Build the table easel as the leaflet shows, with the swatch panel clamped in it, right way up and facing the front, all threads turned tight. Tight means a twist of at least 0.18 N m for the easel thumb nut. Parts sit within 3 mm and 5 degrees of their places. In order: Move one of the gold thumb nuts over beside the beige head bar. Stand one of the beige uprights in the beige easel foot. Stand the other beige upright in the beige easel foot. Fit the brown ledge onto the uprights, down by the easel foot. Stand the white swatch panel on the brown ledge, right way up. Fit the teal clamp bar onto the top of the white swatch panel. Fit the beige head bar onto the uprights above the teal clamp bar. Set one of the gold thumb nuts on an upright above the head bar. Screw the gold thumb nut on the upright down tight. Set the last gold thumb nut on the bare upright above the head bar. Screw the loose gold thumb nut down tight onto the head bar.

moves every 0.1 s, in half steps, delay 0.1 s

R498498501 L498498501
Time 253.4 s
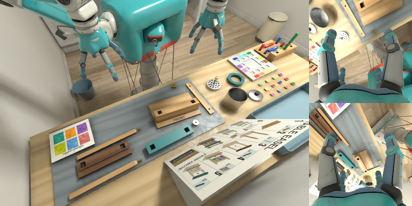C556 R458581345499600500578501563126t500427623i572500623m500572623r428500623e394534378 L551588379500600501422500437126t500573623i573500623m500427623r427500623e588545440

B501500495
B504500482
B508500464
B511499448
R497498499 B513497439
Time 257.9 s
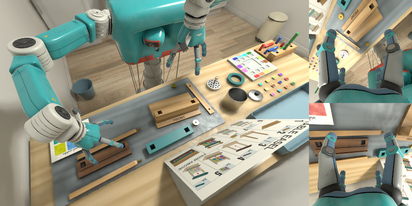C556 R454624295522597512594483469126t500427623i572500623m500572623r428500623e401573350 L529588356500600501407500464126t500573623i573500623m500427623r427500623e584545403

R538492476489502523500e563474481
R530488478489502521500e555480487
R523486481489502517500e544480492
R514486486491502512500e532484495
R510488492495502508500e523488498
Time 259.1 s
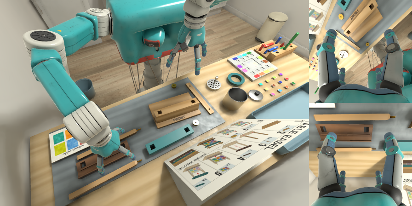C556 R463621287500600500594500467126t500427623i572500623m500572623r428500623e420565345 L529588356500600501407500464126t500573623i573500623m500427623r427500623e584545403

R499544481501498502500t500511500i489500500m500489500r511500500 L512536481500514500500t500488500i488500500m500512500r512500500
R500572466t500509499i490500499m500490499r510500499 L517560466500522500500t500491500i489500500m500511500r511500500
R500586460t500506500i490500500m500490500r510500500 L524580455500528500500t500494500i489500500m500511500r511500500
R500572466t500506500i489500500m500489500r511500500 L527588452498532501500t500495500i489500500m500511500r511500500
R499546479t500505500i488500500m500488500r512500500 L528588454498532501500t500495500i489500500m500511500r511500500
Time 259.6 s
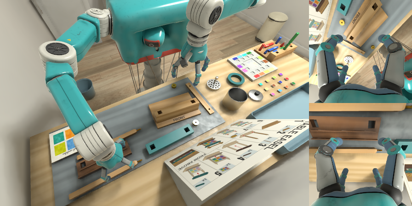C556 R464636280500600501595501468102t500442623i557500623m500557623r443500623e427575342 L533601349500600501402500479101t500558624i557500624m500443624r443500624e585553399

R500518494t500506500i489500500m500489500r511500500 L526588454498532501500t500494500i489500500m500511500r511500500
Rt500507500i489500500m500489500r511500500 L525588453498532501500t500493500i489500500m500511500r511500500
Rt500508500i488500500m500488500r512500500 L527588452500532500500t500492500i488500500m500512500r512500500
Rt500509500i488500500m500488500r512500500 L527588452499532498500t500491500i488500500m500512500r512500500
Rt500509500i488500500m500488500r512500500 L527588452497532499500t500491500i488500500m500512500r512500500
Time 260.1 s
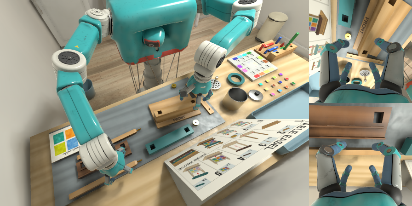C556 R464642277500600500595500468079t500450623i543500623m500543623r457500623e431580341 L540623337499600501400499506079t500550624i542500624m500458624r457500624e585570394

R498496501500498500500t500511500i494500500m500494500r506500500 L524580455498530501500t500490500i487500500m500513500r513500500
Rt500512500i495500500m500495500r505500500 L518560468498524501500t500488500i494500500m500506500r506500500
R501498502500500500500t500506499i498500499m500498499r502500499 L510536481498516501500t500487500i494500500m500506500r506500500
Rt500508498i486500496m500486496r514500496 L504514492t500490499i498500499m500502499r502500499
Rt500504500i499500500m500499500r501500500 Lt500492497i485500495m500515495r515500495
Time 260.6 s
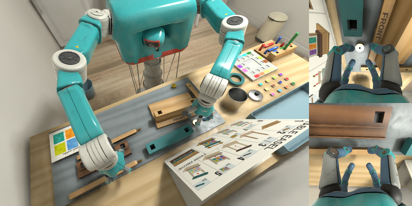C556 R464642277500600500595501468050t500466623i530500623m500530623r470500623e431580341 L547645326499600500406499533046t500533624i527500624m500473624r473500624e578583391

R499496503t500508498i490500497m500490497r510500497 Lt500496500i499500500m500501500r501500500
Rt500501501i505500502m500505502r495500502 Lt500493498i490500496m500510496r510500496
L501496502t500502501i505500502m500495502r495500502
Lt500500501
R499494503 L501494502
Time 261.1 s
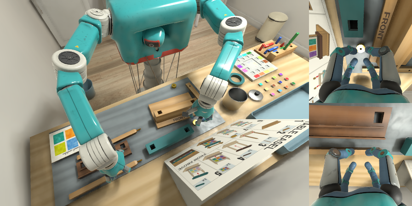C556 R464642277499600500595501468041t500472623i526500623m500526623r474500623e431580341 L547645326499600500406499533028t500523622i519500621m500481621r481500621e578583391

Ri502500500m500502500 L499492503
Rr499500500
hold
R500496500
hold
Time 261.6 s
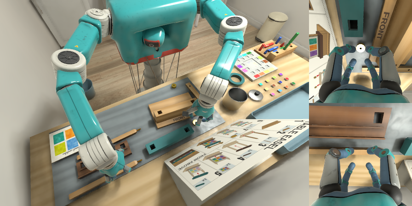C556 R464642277500600500595501468045t500471623i529500623m500529623r471500623e431579341 L547645326499600500406499533035t500524623i524500623m500476623r476500623e578583391

L501502502
L501512502501500497500
L501522502
L499530503
L499532503
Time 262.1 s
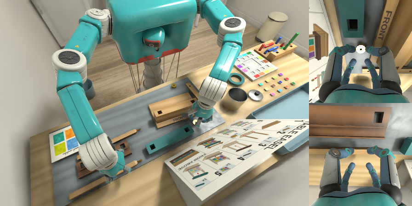C556 R464642277500600500595501468045t500471623i529500623m500529623r471500623e431579341 L547648326500600501406500533035t500524623i524500623m500476623r476500623e577584391

L501530502
L501522502
L499514503
L498506501
hold
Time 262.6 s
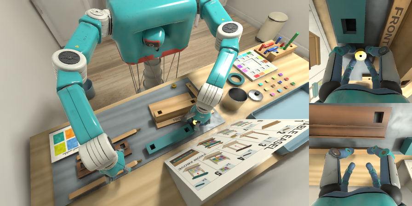C556 R464642277500600500595501468045t500471623i529500623m500529623r471500623e431579341 L547655326500600501406500533035t500524623i524500623m500476623r476500623e577589391

hold
Lt500499500i499500500m500501500r501500500
Lt500494500i495500500m500505500r505500500
hold
Lt500494500i495500500m500505500r505500500
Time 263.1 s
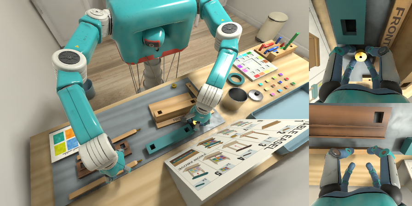C556 R464642277500600500595501468045t500471623i529500623m500529623r471500623e431579341 L547656326500600501406500533033t500523623i523500623m500477623r477500623e576589391

Lt500496498i494500498m500506498r506500498
Lt500489495i484500493m500516493r516500493
Lt500488494i483500491m500517491r517500491
Li485500492m500516492r516500492
hold
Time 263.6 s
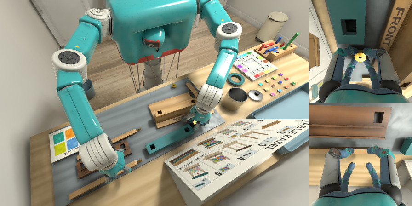C556 R464642277500600500595501468045t500471623i529500623m500529623r471500623e431579341 L547656326500600501406500533021t500517622i517500622m500482623r483500622e576589391

Lt500490495
Li486500493r515500493
hold
L499490503
L501480502
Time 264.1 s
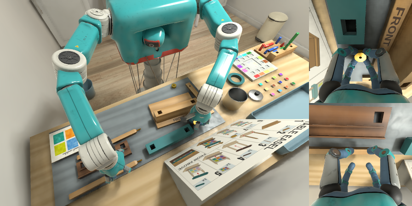C556 R464642277500600500595501468045t500471623i529500623m500529623r471500623e431579341 L547656326500600501406500533021t500517622i517500622m500483622r483500622e576589391

L507466502
L518452502
L548456502
L579476501
L582506502
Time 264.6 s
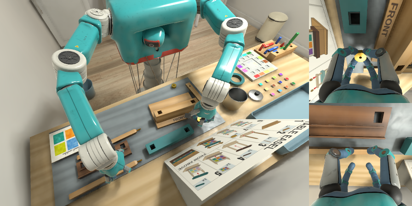C556 R464642277500600500595501468045t500471623i529500623m500529623r471500623e431579341 L552647326500600500406500533021t500517622i517500622m500483622r483500622e581584391

L560528502
L532536501
L511530500
L501520502
R499496503 L498510501
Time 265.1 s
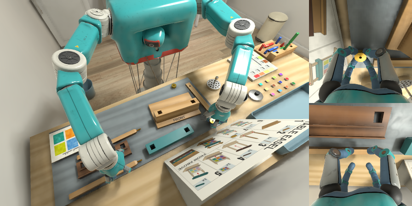C556 R464642277499600500595501468045t500471623i529500623m500529623r471500623e431579341 L566654326500600501406500533021t500517622i517500622m500483622r483500622e588588393

hold
L499498503
hold
hold
R499498503 Li487500494m500514493r514500493
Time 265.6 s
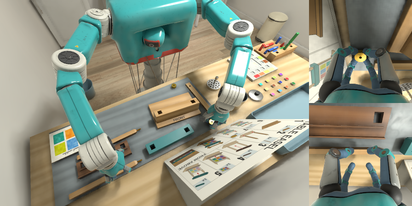C556 R464642277500600500595501468045t500471623i529500623m500529623r471500623e431579341 L566656326500600501406500533021t500517622i517500622m500483622r483500622e588589393

R500506500 Lt500495498i493500497m500507497r507500497
R501518497 Lt500501500i501500500m500500501r500500501
R503530497 Lt500502500i502500500m500498500r498500500
R503538497499502498500 Lt500503500i503500500m500497500r497500500
R500536500 Lt500503500i503500500m500497499r496500499
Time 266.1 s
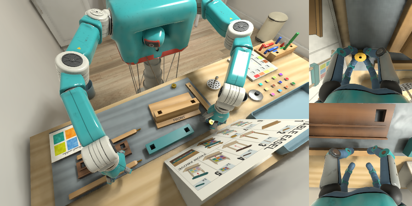C556 R464646277500600501595501468045t500471623i529500623m500529623r471500623e433582341 L566656326500600501406500533024t500519623i519500623m500481623r481500623e588589393

R499530503 Lt500504500i503500500m500496500
R499520503 Li503500500r497500500
R501512502 Lt500503500i503500500r497500500
R501504502 Lm500498500
hold
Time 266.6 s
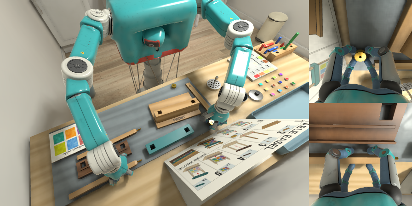C556 R464654276500600500594500467045t500471623i529500623m500529623r471500623e434587341 L566656326500600501406500533033t500523623i523500623m500477623r477500623e588588393

hold
hold
hold
hold
L499498503
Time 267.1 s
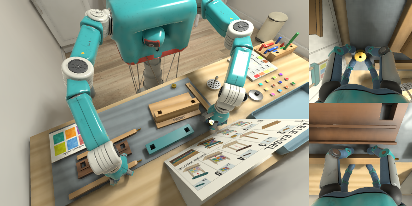C556 R464654276500600500594500467045t500471623i529500623m500529623r471500623e434587341 L566656326500600501406500533035t500524623i524500623m500475623r476500623e588588393

hold
hold
hold
Rt500505500i495500500m500495500r506500500 L500486500t500502500i502500500m500498500r498500500
L500474500
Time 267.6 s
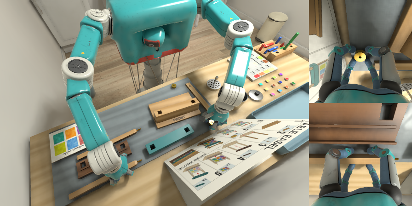C556 R464654276500600500594500467045t500471623i529500623m500529623r471500623e434587341 L566656326500600501406500533035t500524623i524500623m500475623r476500623e588589393

Rt500505500i495500500m500495500r506500500 L499456503
Rt500505500i494500500m500494500r506500500 L500442506501500502500
Rt500505500i495500500m500495500r506500500 L509432518498498513500
Rt500505500i494500500m500494500r506500500 L518426532494498525500
R501496502t500505500i494500500m500494500r506500500 L529426545490498536500
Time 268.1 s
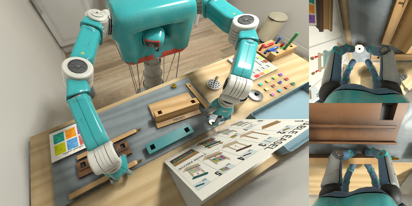C556 R464654276500600500594500467031t500478623i522500623m500522623r479500624e434587341 L566644327496600500406496533039t500526623i526500623m500474623r474500623e593582395

Rt500500499i499500500m500494500r501500499 L532430554488496543500
Rt500510495i486500493m500486493r516500492 L532432559489496546500
Rt500520489i473500483m500473483r529500482 L531436557490496544500e587498577
Rt500527483i464500473m500465473r537500472 L524450542493498534500
Rt500525484i465500475m500467475r535500474 L515466529494498524500
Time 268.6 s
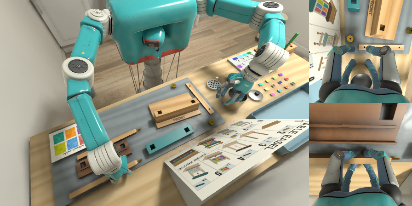C556 R464654276500600500594500467023t500481623i519500623m500518623r482500623e435587341 L573626340460591489412465531039t500526623i526500623m500474623r474500623e621579414

Ri466500475 L505484515
Rt500524485
hold
hold
hold
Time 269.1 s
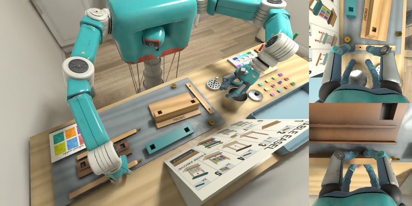C556 R464654276500600500594500467022t500482622i519500623m500517623r483500623e435587341 L575621344451586486416456531039t500526623i526500623m500474623r474500623e626579419

R499484503
R499468503
R501446502501498497500
R506428506502496495500
R518414519505488485500
